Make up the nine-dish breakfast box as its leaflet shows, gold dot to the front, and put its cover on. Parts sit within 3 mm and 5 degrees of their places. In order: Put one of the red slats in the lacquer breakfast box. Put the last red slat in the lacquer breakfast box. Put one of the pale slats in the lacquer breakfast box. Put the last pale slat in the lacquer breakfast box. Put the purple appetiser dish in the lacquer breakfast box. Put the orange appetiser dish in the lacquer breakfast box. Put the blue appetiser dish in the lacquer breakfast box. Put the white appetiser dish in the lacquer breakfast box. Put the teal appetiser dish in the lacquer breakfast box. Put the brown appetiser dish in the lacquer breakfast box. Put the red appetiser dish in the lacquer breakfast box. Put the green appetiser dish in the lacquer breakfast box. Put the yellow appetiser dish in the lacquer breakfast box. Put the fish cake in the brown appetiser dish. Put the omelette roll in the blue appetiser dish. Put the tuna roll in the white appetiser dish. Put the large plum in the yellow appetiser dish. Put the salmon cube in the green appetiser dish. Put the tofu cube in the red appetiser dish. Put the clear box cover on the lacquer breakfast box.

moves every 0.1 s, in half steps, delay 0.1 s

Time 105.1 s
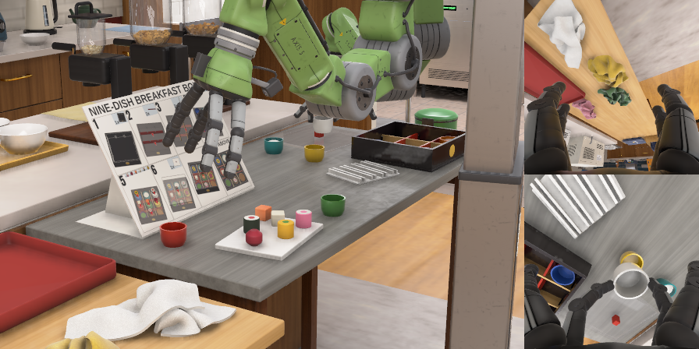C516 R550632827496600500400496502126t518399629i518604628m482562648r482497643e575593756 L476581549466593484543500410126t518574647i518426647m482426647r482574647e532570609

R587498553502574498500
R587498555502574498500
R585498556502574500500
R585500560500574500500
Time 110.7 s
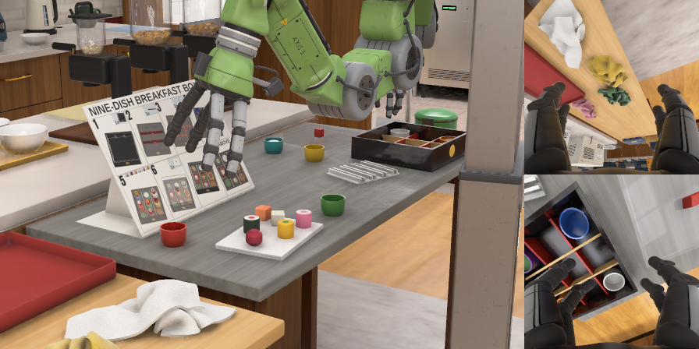C516 R581631859499600503450497586101t518442647i518559647m482552646r482465647e584587783 L477581549466593484543500410126t518574647i518426647m482426647r482574647e532570609

R381500486498412500500t500511500i500488500m500487500
R383498486498412500500t500511500i500488500m500489500
R383498486500412500500t500511500i500488500m500495500
R383498486500412500500t500509500i500489500m500497500
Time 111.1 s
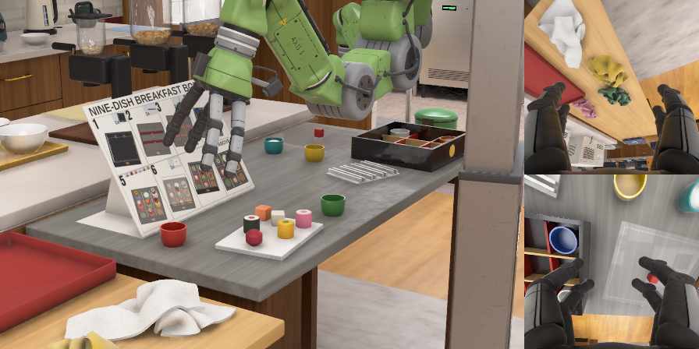C516 R552632856499600501405499530072t518456647i518544647m482537646r482464647e571585783 L476581549466593484543500410126t518574647i518426647m482426647r482574647e532570609

R383498486500412500500t500504500i500495500m500498500
R383498486500412500500t500505500i500495500
R383498486500412500500t500502500i500497500m500496500r500504500
R385498486500414500500t500507499i500490498m500489498r500510498
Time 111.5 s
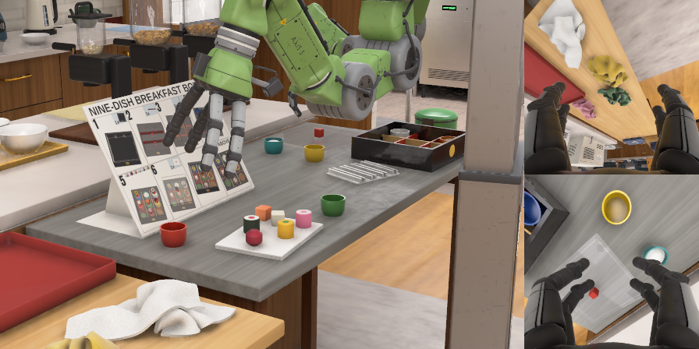C516 R527632853500600499406500466059t518463647i518537647m482536647r482465647e559580785 L476581549466593484543500410126t518574647i518426647m482426647r482574647e532570609

R391502486502418500500t500501500i500499500m500499500r500501500
R416524490502436502500t500501500m500503500r500497500
R446546491502460502500m500506501
R476548495502482502500
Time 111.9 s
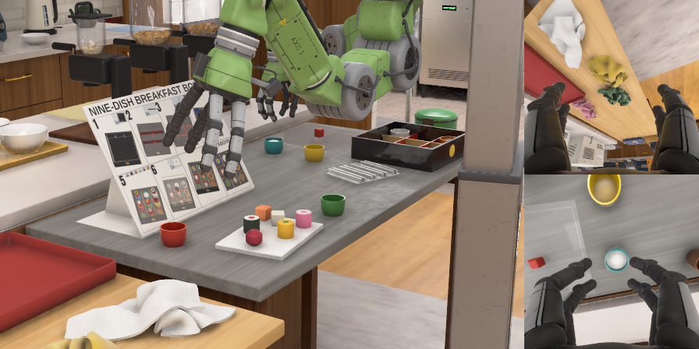C516 R508637851501600500432500426055t518465646i518535647m482534646r482466646e549575786 L476581549466593484543500410126t518574647i518426647m482426647r482574647e532570609

R496536500502494502500
R504520502
hold
hold
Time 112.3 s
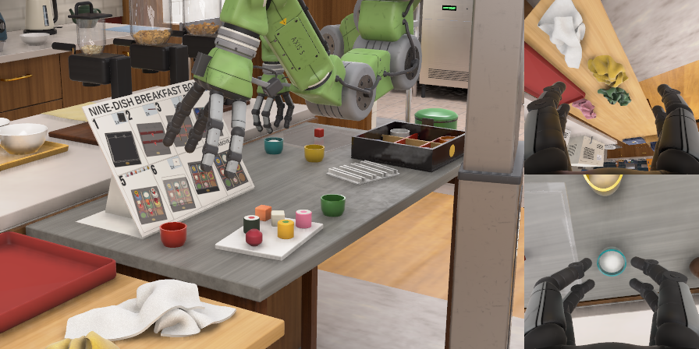C516 R507642851500600500435500424055t518465646i518535647m482535647r482465646e548576786 L477581549466593484543500410126t518574647i518426647m482426647r482574647e532570609

hold
R502510498
R502522498
R502532498
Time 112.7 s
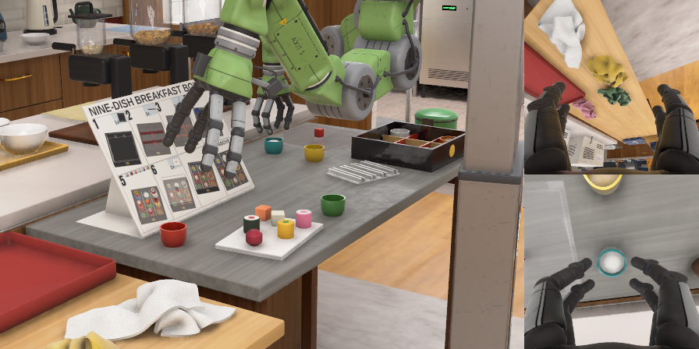C516 R507645851500600500434500425055t518465646i518535647m482535647r482465646e548576786 L476581549466593484543500410126t518574647i518426647m482426647r482574647e532570609

R502536500
R502532498
R502522498
R502510498
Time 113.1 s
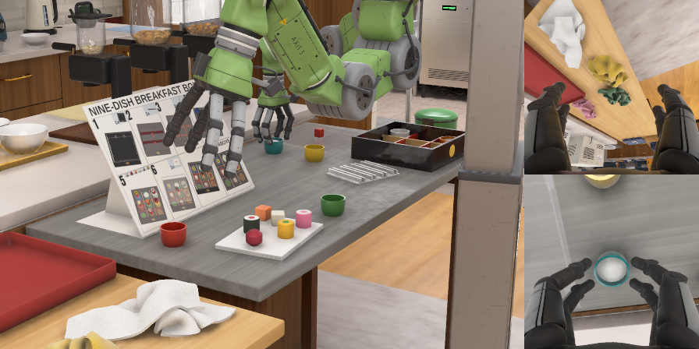C516 R507651851500600500434500425055t518465646i518535647m482535647r482465646e548576787 L476581549466593484543500410126t518574647i518426647m482426647r482574647e532570609

R502500500
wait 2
Rt500505500i500495500m500495500r500505500
hold
Rt500505500i500495500m500495500
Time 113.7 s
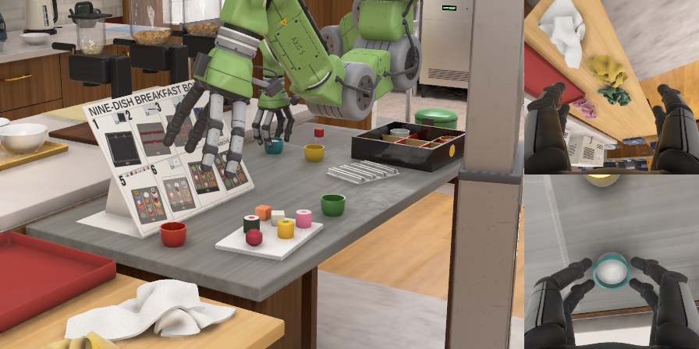C516 R507652851500600500434500425051t518467647i518534647m482534647r482467647e548576787 L476581549466593484543500410126t518574647i518426647m482426647r482574647e532570609

Rt500505500i500495500m500495500r500505500
Rt500505500i500495500m500495500r500505500
Rt500505500i500495500m500495500r500505500
Rt500501500i500498500m500499500r500501500
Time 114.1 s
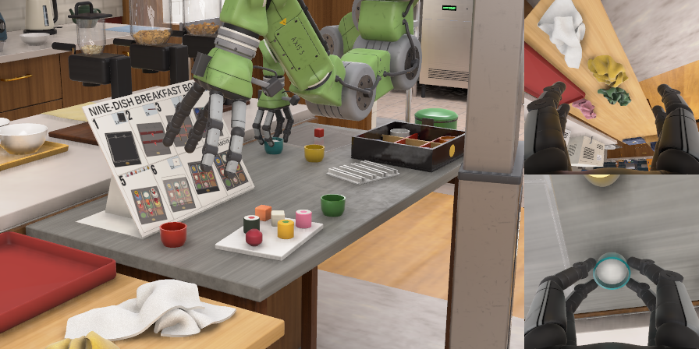C516 R507652851500600500434500425042t518472647i518530647m482529647r482471647e548576787 L476581549466593484543500410126t518574647i518426647m482426647r482574647e532570609

Rt500504498i500493498m500494498r500506498
Rt500506498i500490497m500491497r500509497
Rm500491498r500509498
hold
Rm500493499
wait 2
R502482498
R502464498
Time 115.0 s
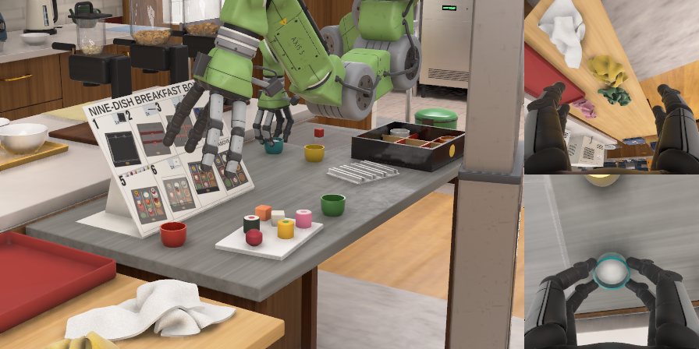C516 R507652851500600500434500425041t519472646i518529646m482528646r482472646e548576787 L476581549466593484543500410126t518574647i518426647m482426647r482574647e532570609

R502440500
R508426498
R530422500
R560432499498498500500
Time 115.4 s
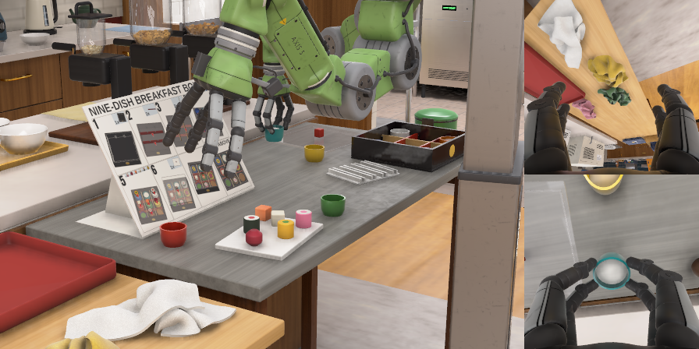C516 R507641851500600501434500425041t519472646i518529646m482528646r482472646e549577786 L476581549466593484543500410126t518574647i518426647m482426647r482574647e532570609

R590458501498496500500
R614484502
R624498502498496498500
R624500502498496498500
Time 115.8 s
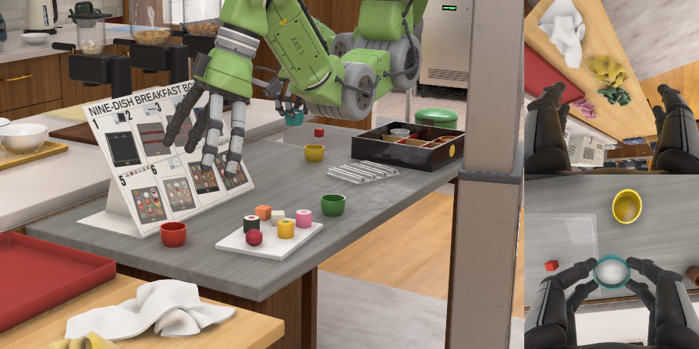C516 R528631852499600501436500423040t519472646i518529646m482527646r482472646e562582782 L477581549466593484543500410126t518574647i518426647m482426647r482574647e532570609

R624500502498496498500
R624500502498496498500
R624500502
R624500502500496498500
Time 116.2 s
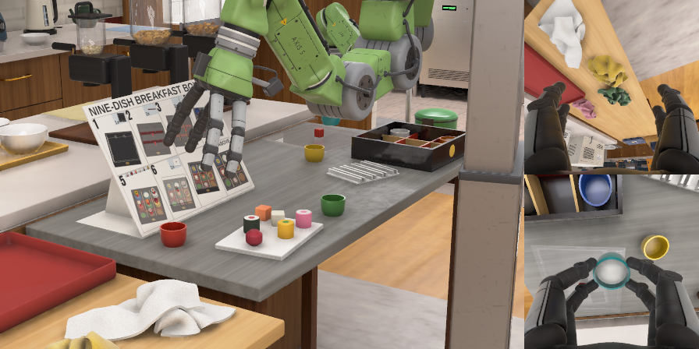C516 R553631852499600500438500421040t519472646i518529646m482527646r482472646e573585779 L476581549466593484543500410126t518574647i518426647m482426647r482574647e532570609

R622500502
R616500502500496500500
R600500501
R580502500498498498500
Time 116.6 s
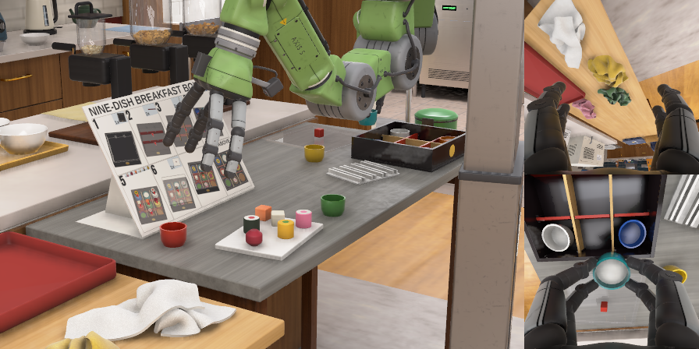C516 R578632853499600501440500420040t519472646i518528646m482527646r482472646e582585777 L477581549466593484543500410126t518574647i518426647m482426647r482574647e532570609

R550512499
R522520499
R508514500
R502502500502500500500
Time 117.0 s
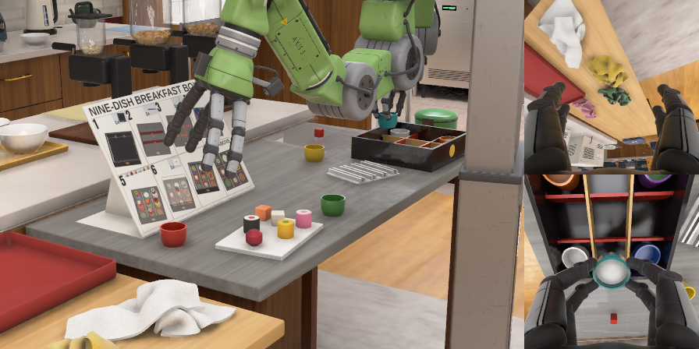C516 R587634853500600499441499419040t519472646i518528646m482527646r482472646e585586778 L477581549466593484543500410126t518574647i518426647m482426647r482574647e532570609

hold
hold
R500518500
R498538500
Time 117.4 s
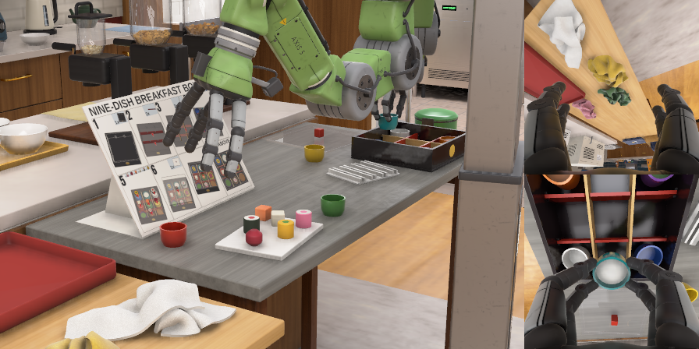C516 R587635853500600500441500420040t519472646i518528646m482527646r482472646e585586777 L476581549466593484543500410126t518574647i518426647m482426647r482574647e532570609

R498554500
R500560500
R500550498
R500532498
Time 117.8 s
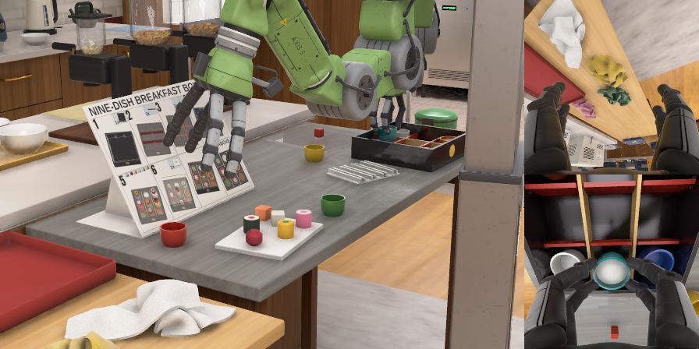C516 R587647853500600500441499419040t519472646i518528646m482527646r482472646e585589777 L476581549466593484543500410126t518574647i518426647m482426647r482574647e532570609

R500516498
hold
R502498498
hold
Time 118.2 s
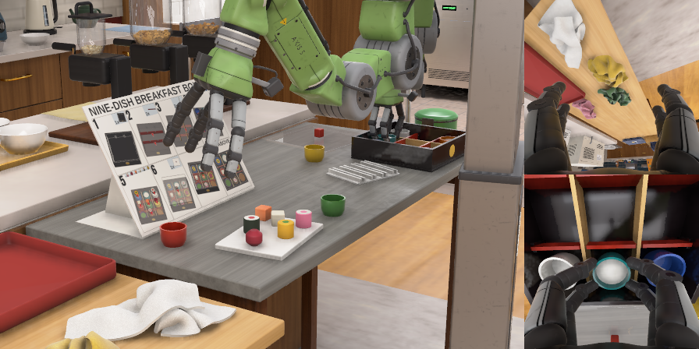C516 R587650853500600500441500419040t519472646i518529646m482527646r482472646e584590776 L477581549466593484543500410126t518574647i518426647m482426647r482574647e532570609

Rt500504499i500494499m500494499r500506499
Rt500501500i500498500m500498500r500502500
Rt500499500i500501500m500501500r500499500
Rt500498500i500501500m500501500r500499500
Rt500498500i500502500m500502500r500498500
